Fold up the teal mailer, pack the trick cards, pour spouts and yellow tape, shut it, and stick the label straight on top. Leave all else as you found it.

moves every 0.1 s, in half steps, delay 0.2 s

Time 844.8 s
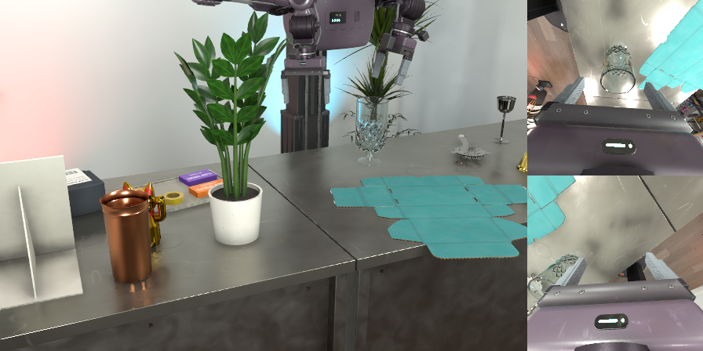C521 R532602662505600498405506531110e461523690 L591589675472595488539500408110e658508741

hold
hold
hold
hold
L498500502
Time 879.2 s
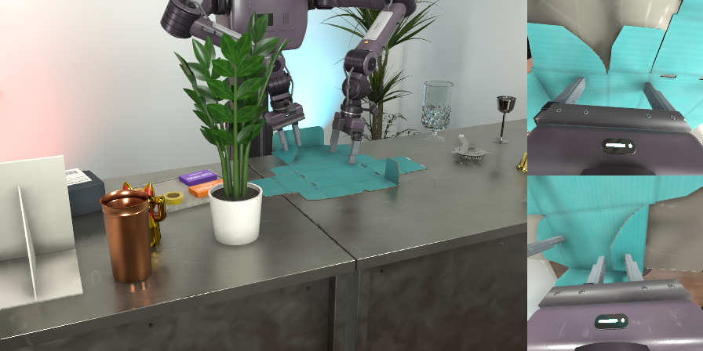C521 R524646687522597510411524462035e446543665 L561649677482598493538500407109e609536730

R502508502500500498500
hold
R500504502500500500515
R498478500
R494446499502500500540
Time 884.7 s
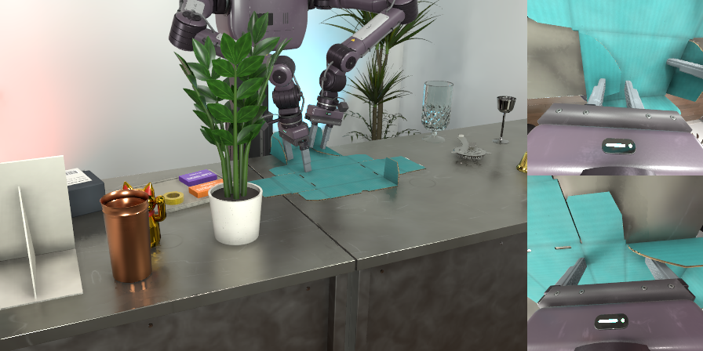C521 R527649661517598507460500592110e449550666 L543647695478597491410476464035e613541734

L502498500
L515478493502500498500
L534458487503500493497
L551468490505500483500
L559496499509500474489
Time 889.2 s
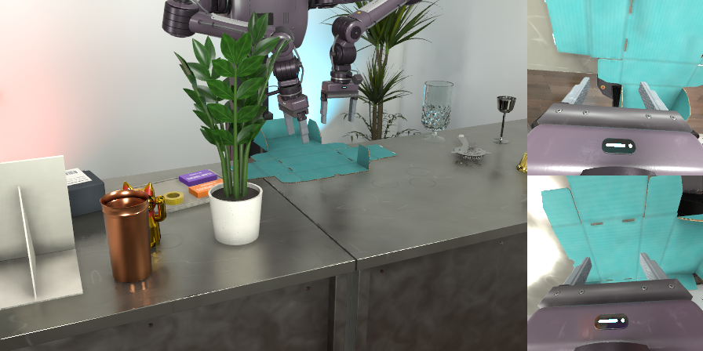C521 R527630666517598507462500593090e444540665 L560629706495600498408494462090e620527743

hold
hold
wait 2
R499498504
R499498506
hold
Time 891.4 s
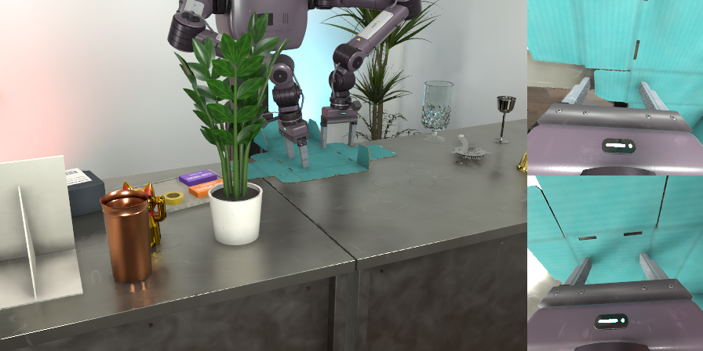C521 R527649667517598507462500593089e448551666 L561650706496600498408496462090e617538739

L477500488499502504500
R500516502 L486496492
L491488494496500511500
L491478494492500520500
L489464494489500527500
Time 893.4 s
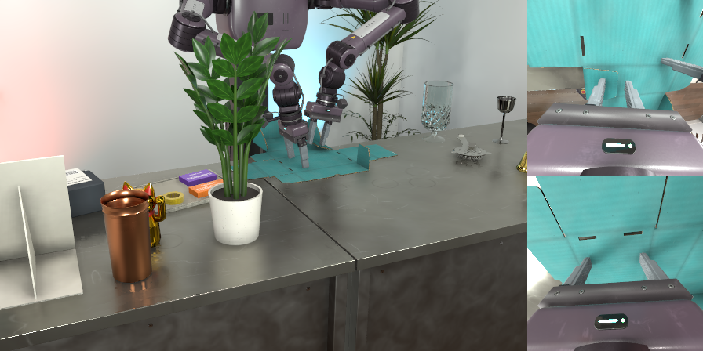C521 R527649667517598507462500592089e448551666 L542646698478597491410476464035e614542736

hold
L500496500500500502515
L502472502
L507444503500500500540
L513426506503500493540e506446501
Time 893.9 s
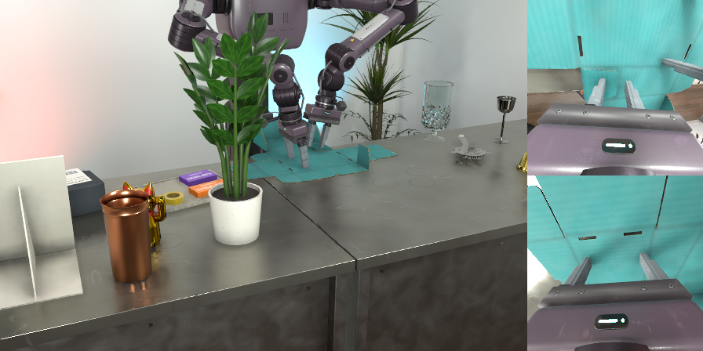C521 R527649667517598507462500592089e448551666 L542646698477597491410476464035e614541736

Re502508502 L526424507506500487538e502442498
L553446498506500487500e511458514
L584476490504500491519e523474534
L617494483503500493500e533484553
L637498480503500493500e531484555
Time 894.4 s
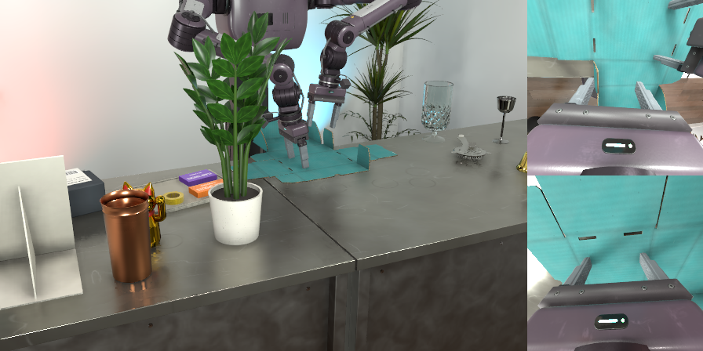C521 R527649667517598507462500592089e448551666 L551629698485599494409484463075e618529741

L643502480504500491500
L637510480504500489500
L595538486502500491500
L549566492503500493500
L518578499
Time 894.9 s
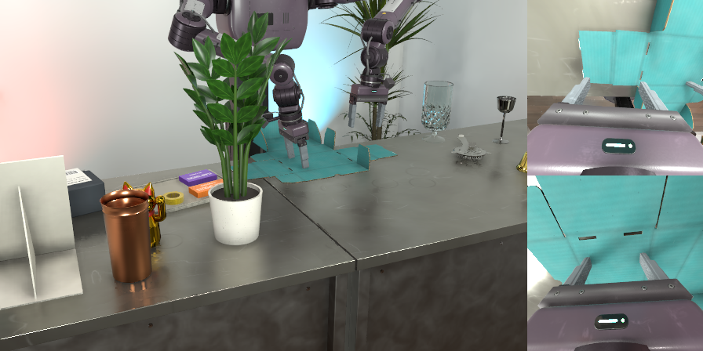C521 R527649667517598507462500592089e448551666 L587631693493600497408492463090e624527752

L504574499
L498556500e490526478
L498534500e491512483
hold
L498504500
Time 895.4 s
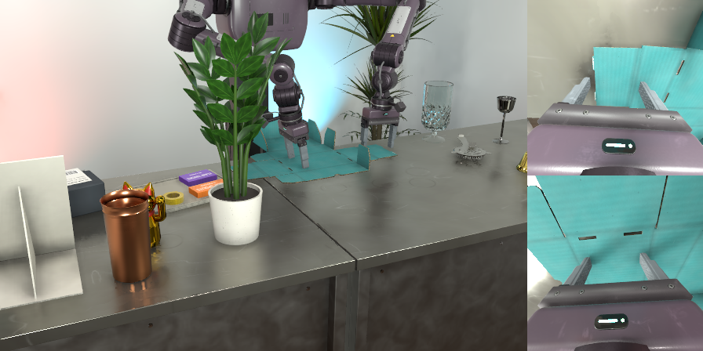C521 R527649667517598507462500592089e448551666 L591649693495600499407494463090e622535747

hold
hold
L487504498
L476502494500498502500
L476500494
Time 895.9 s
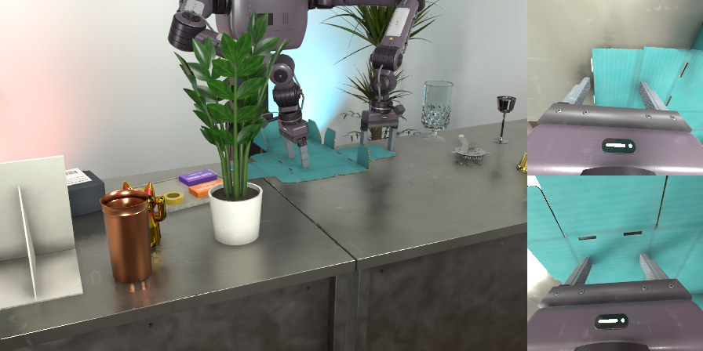C521 R527649667517598507462500592089e448551666 L591650693496600498407495462090e621535746

L487496498499500504500
L487486498496500511500
L487474498493500518500
L483456497488500525500
L476442494487500529500
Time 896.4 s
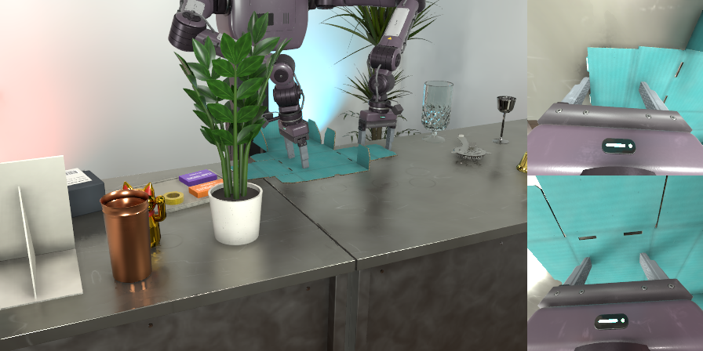C521 R527649667517598507462500592090e448551666 L589648692493600497408492461091e623534748

L463438489492502522500
L459448488
L489486498
L529528515
L538558519
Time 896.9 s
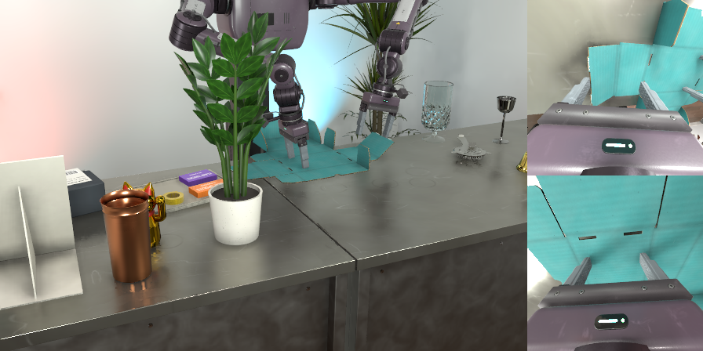C521 R527649667517598507462500592090e448551666 L585635690479597491410477463091e626531756

L525566512
L498544500e492514481
L478510492
L473474489
L480450492500500500480
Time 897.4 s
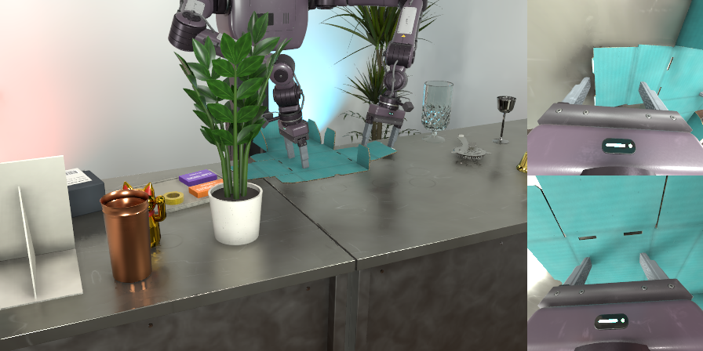C521 R527649667517598507462500592090e448550666 L590647693478597491410476463090e626535755

L478442492
L478450492498500502460
L476462490498500502460
L478480492500500500460
L496514499500500500460
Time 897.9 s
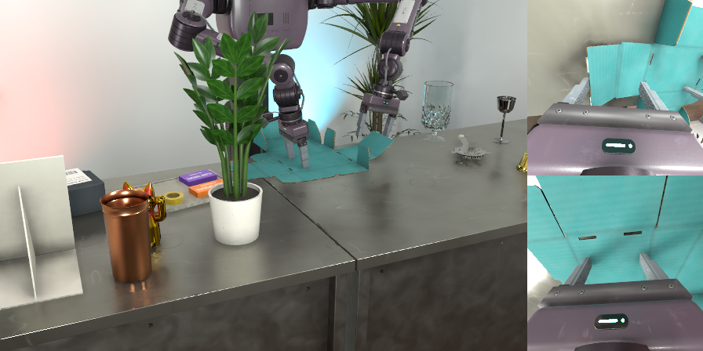C521 R527649667517598507462500592090e448551666 L585635691477597491410476463089e626531757

L515542505500500500460
L516534507500500502460
L505510503500500502461
hold
hold
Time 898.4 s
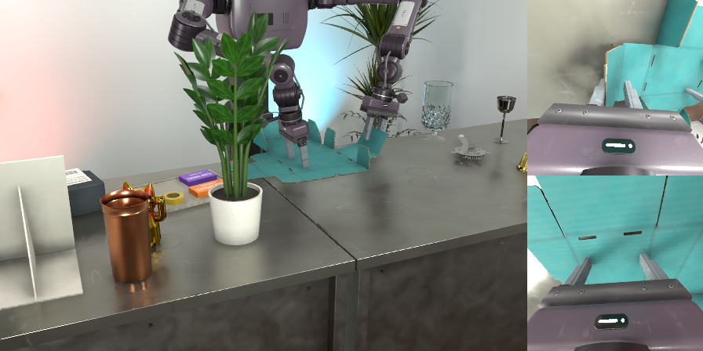C521 R527649667517598507462500592090e448550666 L586640691477597491411475463017e626533756

hold
L500500502502500491500
L491494498514500465500
L480484494525502438500
L476478490526502436500
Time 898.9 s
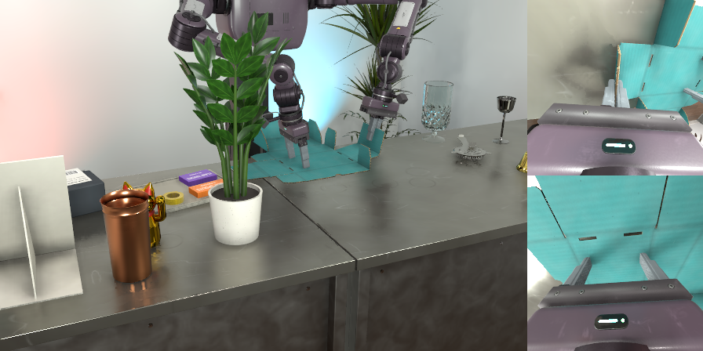C521 R528649667517598507462500592089e448551666 L585640690481598493410480462002e623532750

L473472489521502449500
L467452486509502474500e425460431
L458436484e455432470
L445436478e457436478
L434448476e441444471
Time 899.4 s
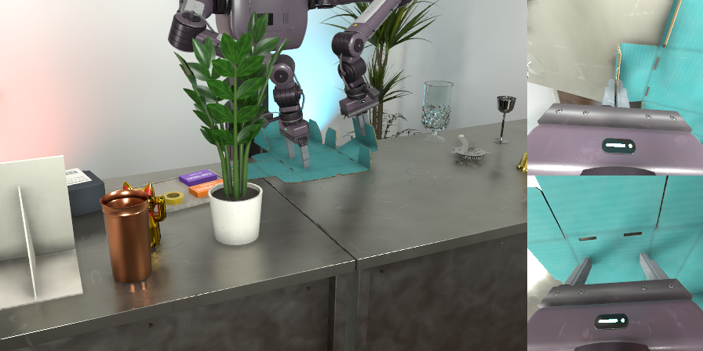C521 R528649667518598507462500592089e448551666 L578630687525596511411527462002e602522724

L430466473501502496500e423460462
L432484474503502493500e423484462
L454492484501502494500e446500474
L483494495500502498533e484500493
L522490510491502518500e558480536
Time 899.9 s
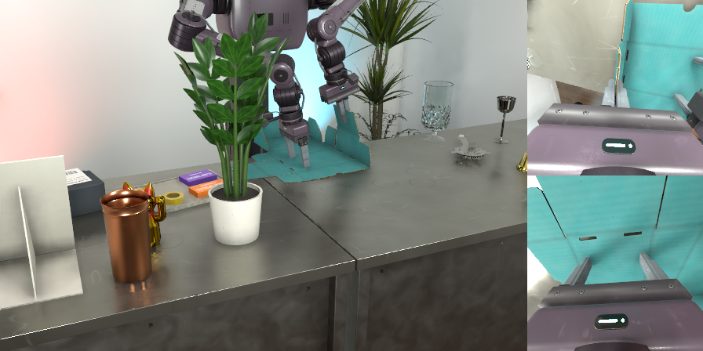C521 R528649667518598507462500592089e448551666 L562621680527596512412529463002e585514715

L556478524483502538540e627472585
L571456531482502544540e646472622
L569436529483502540540
L542450518488500525540
L511482506496500509539
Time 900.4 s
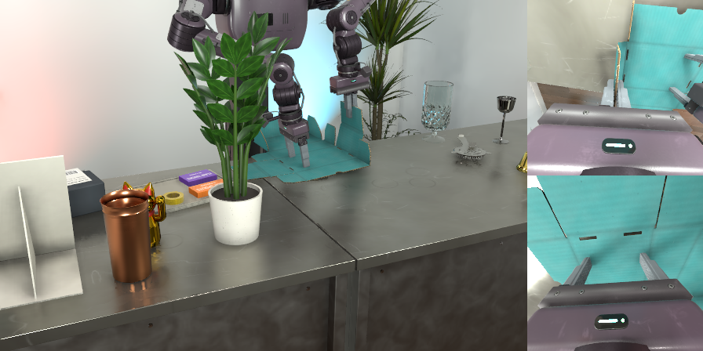C521 R527649667517598507462500592089e448551666 L572615685502600502408503462019e613508740

hold
L497502496502500500500
hold
hold
hold
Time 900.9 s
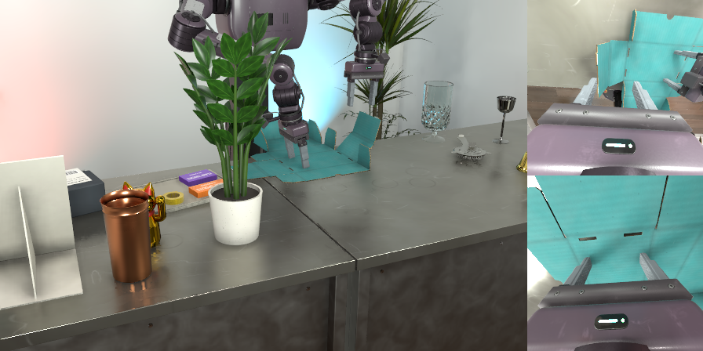C521 R527649667518598507462500592089e448551666 L576610686495600498408494462065e616508744

hold
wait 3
L500500500
L502502498
hold
L500500500
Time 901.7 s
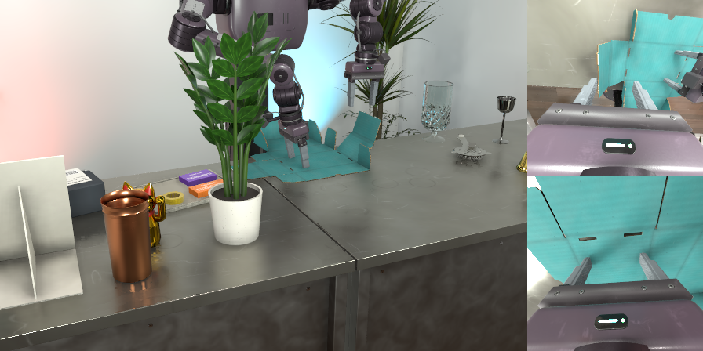C521 R527649667517598507462500592089e448551666 L576611686495600498408495462065e616508744

hold
R498514502500500500500 L498500500500498500500
R498496502498484500500 L483502495500482502500
R498470502494462499500 L465504486503464504504
R498438502492444500500 L449506479505446505500
R494418503490434500500 L437508480505434507525
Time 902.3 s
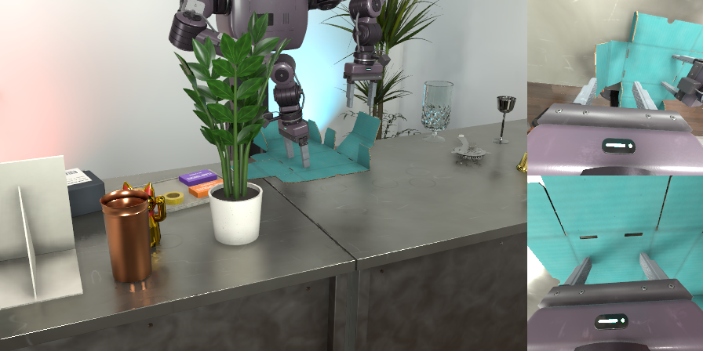C521 R528647667516598507449502586090e448548666 L573611684494600498414494449065e615510742

R475422517490426500500e493438493 L428514477506426509500e475528456
R449438532490420502500e475444497 L428522475506420509500
R429466542488418502500e460460502 L445542480506418509500
R415490547488418502500e448474506 L468564490506418509500
R421508546490422502500e452482507 L487574496506422509500
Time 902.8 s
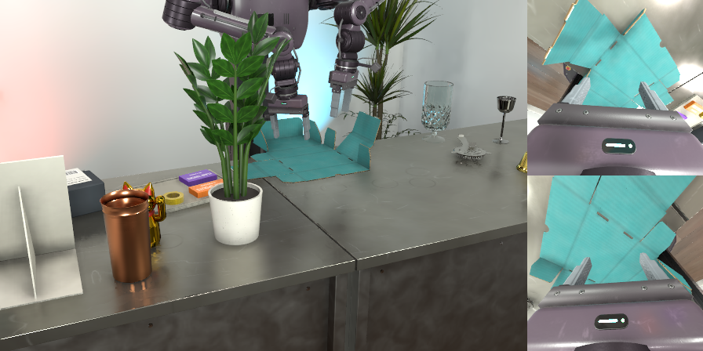C521 R518630672510599506405508531090e442534665 L556618678487599498469494405090e609519731

R431522542490426502500 L496574501506426509500
R457538529492436502500 L502564502503436507500
R482552514492448502500 L503554504503446506500
R497564505494468501500 L502558502503466504500
R500570502498488500500 L500566502
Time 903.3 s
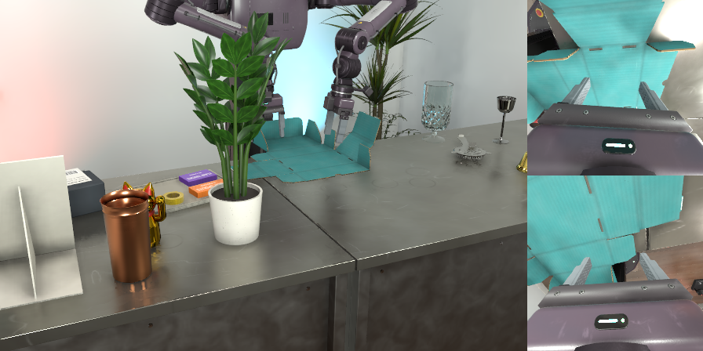C521 R503637681506600502406506466090e435533666 L554636677483598493534499406090e611535731

R500556500 L498556502
R498536500 L498534502
R498518502 L498518502
L499512504e495506497
L500512502e495502495
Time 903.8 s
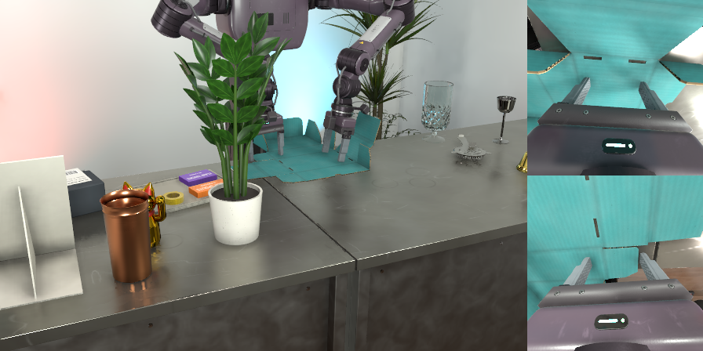C521 R503650680505600501408505461089e438540666 L554649677483598493539500408090e609543730

Re504498499 L500514502
hold
R499506504 L500514502
hold
hold
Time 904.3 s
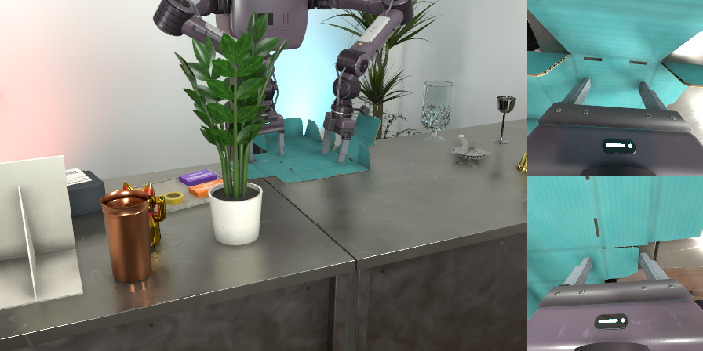C521 R503650680504600501408504461089e440539665 L554649677482598493539500408090e608542729

R508506509
R512504512504500497500
R514502511
R512498508 L500514502
R510490508506502489500
R510480508508502480500
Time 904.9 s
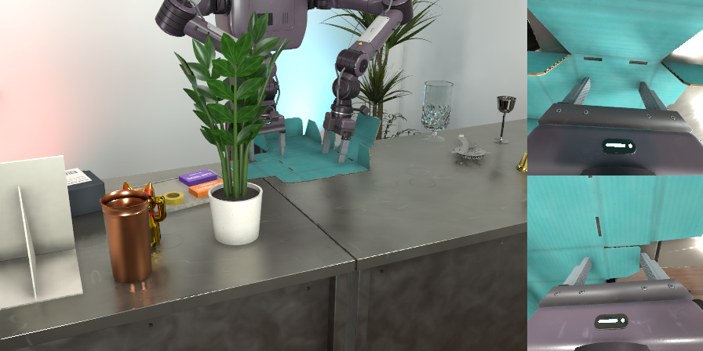C521 R503650681503600501408503460091e441540665 L554649677483598493539500408090e608542729

R511466506511500473500
R514456508513500471495
R522452510508500480500
R533454514504500491480 L500514502498498502500
R547464519
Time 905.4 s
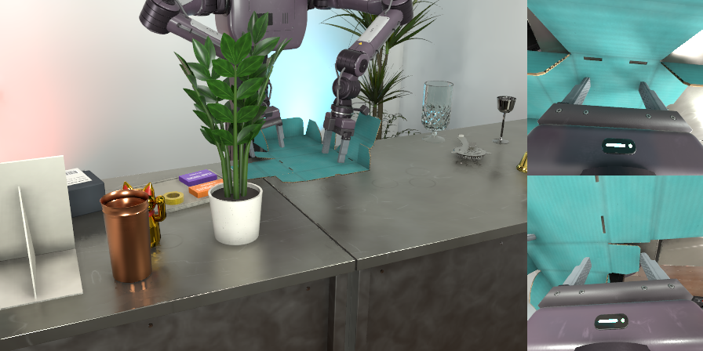C521 R504643682520598508410522462090e427537668 L554649677483598493538500408090e608542729

R549478521502500498469
R542494518
R533508514500500498479
R525522512
R520530510
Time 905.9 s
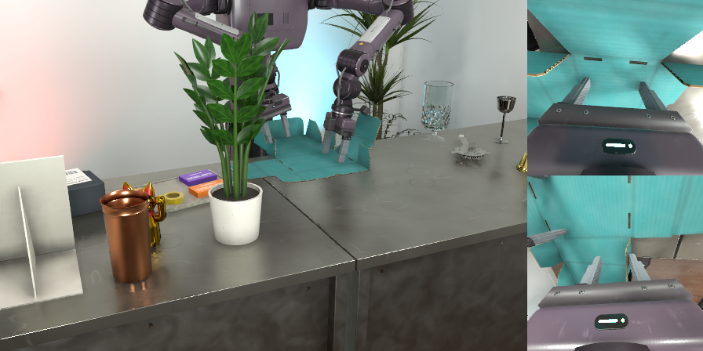C521 R515637686522597509411524462043e435537666 L554649677482598493538500408090e608542730

R520534508
R518534509
R513528506e522512498
R507522503
R502512502
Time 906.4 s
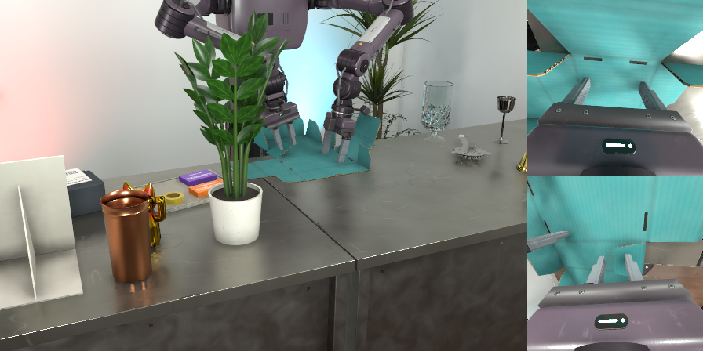C521 R520645689522597509411524461036e442542665 L554649677482598493538500408090e608542730

hold
hold
R500500500502500500515
R498474500
R493446497500500500540
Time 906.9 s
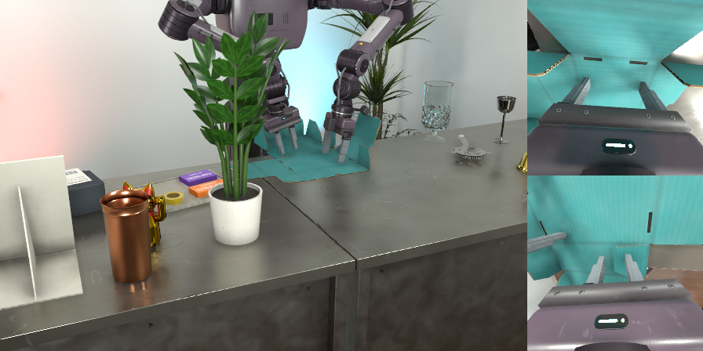C521 R521647689522597510411524461036e443542665 L554649677482598493538500408090e608542729

R485426495497500507540
R481422485494500513540
R489446453494500513535
R500476414496500509530e510468498
R507494376497500507500
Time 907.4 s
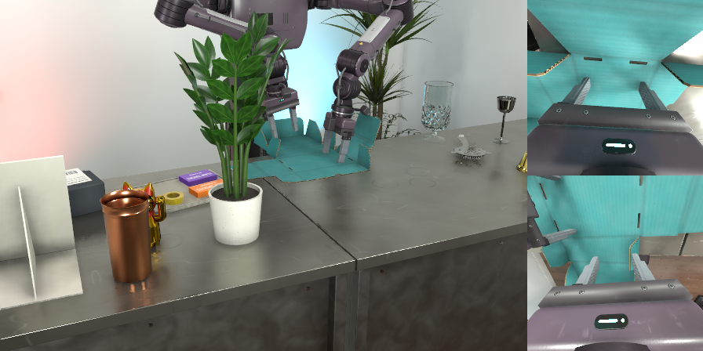C521 R518630684516599506410517461074e441532665 L554649677482598493538500408090e608542729

R506498354498500509500
R505502348498500509500
R507508356496500509500
R505536397496500509500
R503566444495500505500
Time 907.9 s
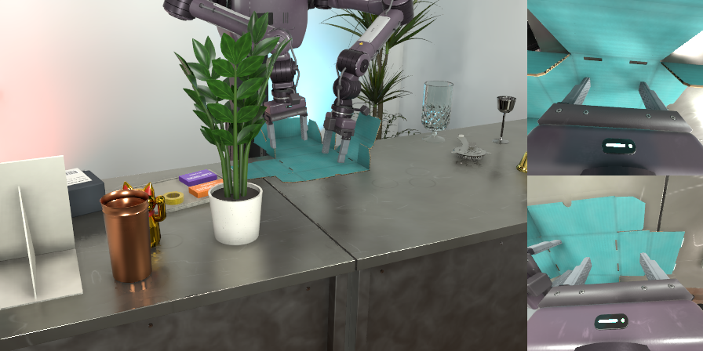C521 R520630645508600504409509461090e450529664 L554649677482598493538500408090e608542730

R500580480496500503500
R499576496
R498556502e523528504
R498534502
R500516502
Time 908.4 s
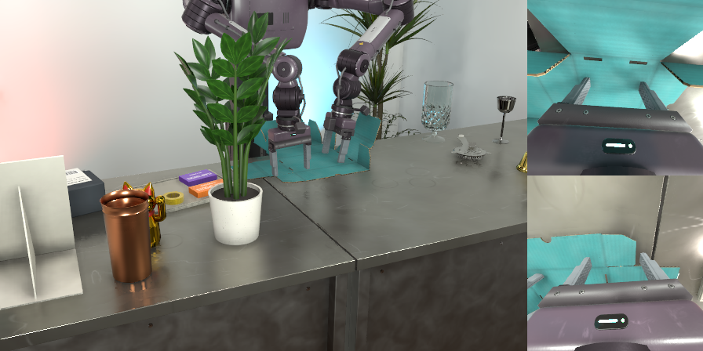C521 R520648638505600503408506460090e460539665 L554649677482598493538500408090e608542730

hold
hold
R509506506
R516506511502502498500
R519502513
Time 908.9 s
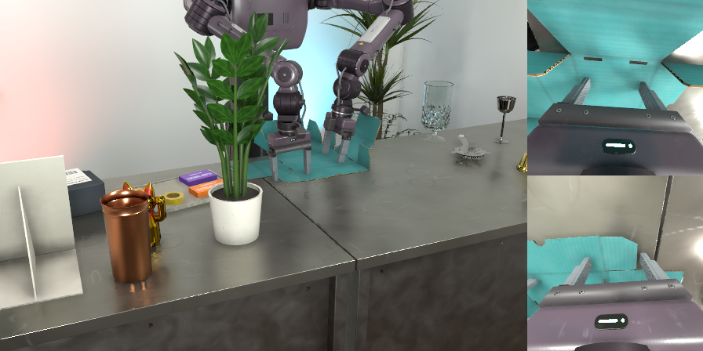C521 R520650638504600501408504461091e462540665 L554649677482598493538500408090e608542729

R512500510
R508492509504500489500
R510480508509500482500
R510466508512500475500
R514458509513500471494
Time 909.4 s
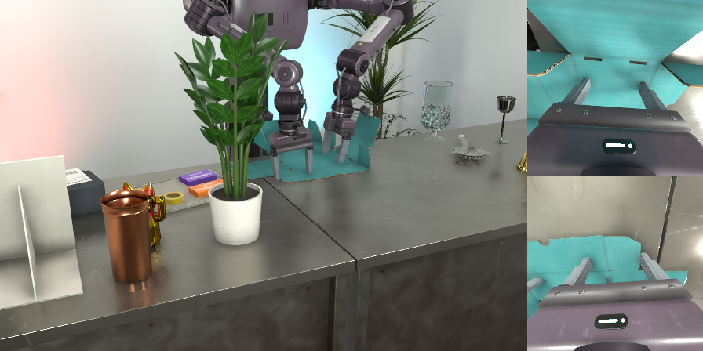C521 R522648638509600504408510462091e459539665 L554649677482598493538500408090e608542730

R523454514508500480500
R532456518504500491479
R545466524
R549480523502500498477
R542494518
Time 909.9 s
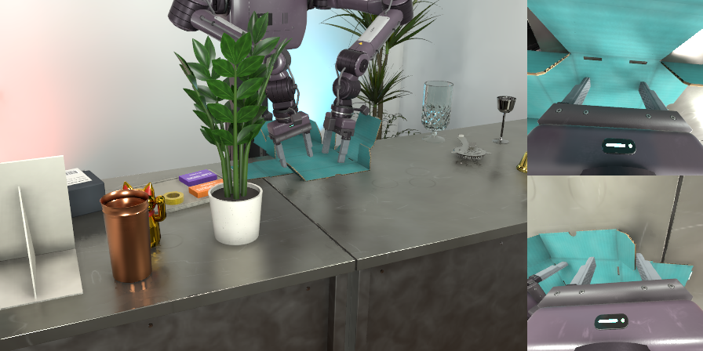C521 R527637641522597509410524463070e452536664 L554649677483598493538500408090e608542730

R531508514500500500479
R523522512
R520530510
R520536510
R518536509
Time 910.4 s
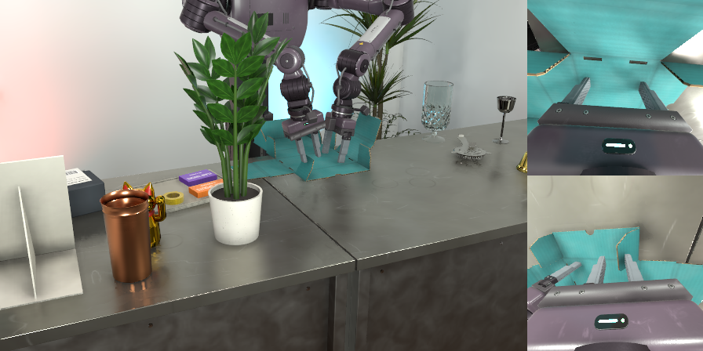C521 R536640645522597509410524463035e459539665 L554649677482598493538500408090e608542730

R511530506
R505522503
R502510502
hold
hold
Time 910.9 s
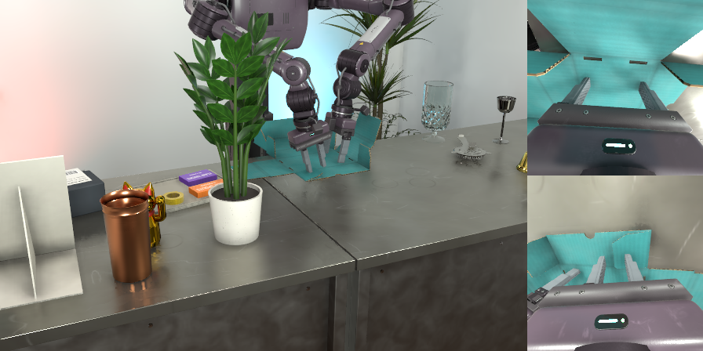C521 R539647646522597509410524463035e463543666 L554649677482598493538500408090e608542730

R500500500500500500515
R496476499
R493446497500500500540
R485424495497500505540
R473424489495500515486e504446497
R452462460496500529500e542458508
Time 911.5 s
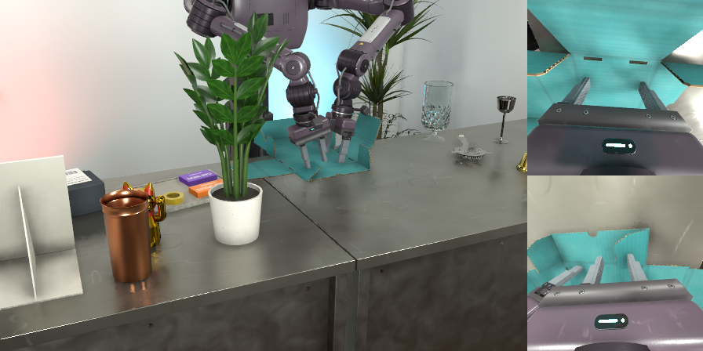C521 R538639646521597509410523463058e460537665 L554649677482598493538500408090e608542730

R437510439497498539460
R457556455497498527460
R484580489498500509460
R493560503500500502460
R496520503500500500469
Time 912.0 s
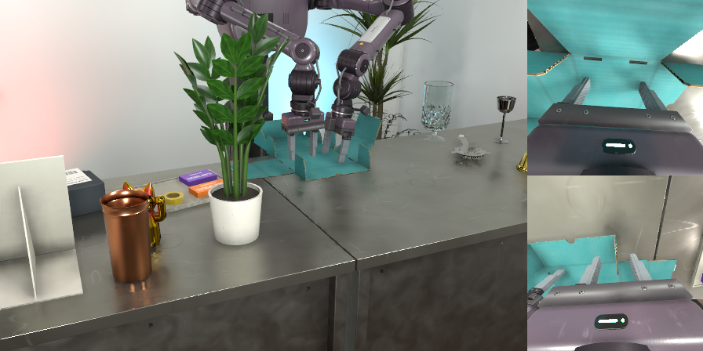C521 R527640636499600505408501461039e472537667 L554649677482598493538500408090e608542730

hold
hold
hold
R496500501496500501500
R493494505480500494500e455500488
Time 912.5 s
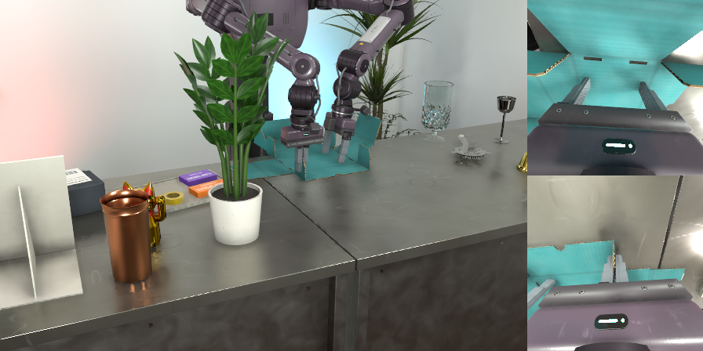C521 R527645636499600505408501461002e472539667 L554649677482598493538500408090e608542730

R491488508462500485500e415496482
R490484512449500479500e408492487
R489482516440500475500e422490495
R488484521433500472500
R489486527431500471500 L501516504
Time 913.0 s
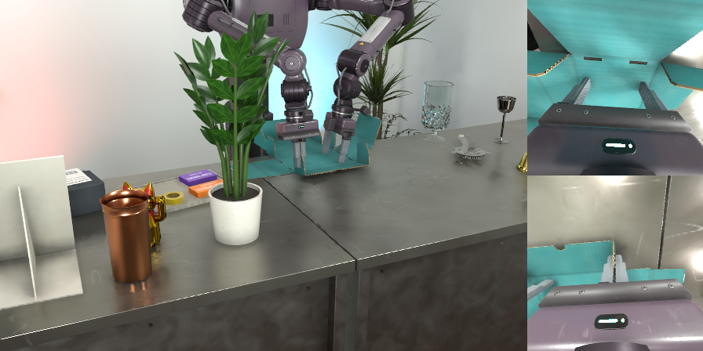C521 R526641638511596473408500461002e453536664 L554649677482598493538500408090e608542730

R490490522447500478500
R494496513473500489500
R502502500509500504524
R507508484540500519500e508496498
R508510480558500525532e528490499
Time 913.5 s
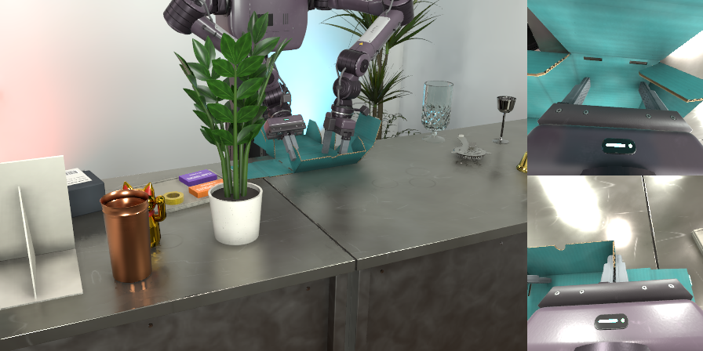C521 R524638643527572436408500461002e447538664 L554649676482598493538500408090e608542730

R507504482560500525500e542488498
R504494491544500518500
R502492498522500508500
R500498502
hold
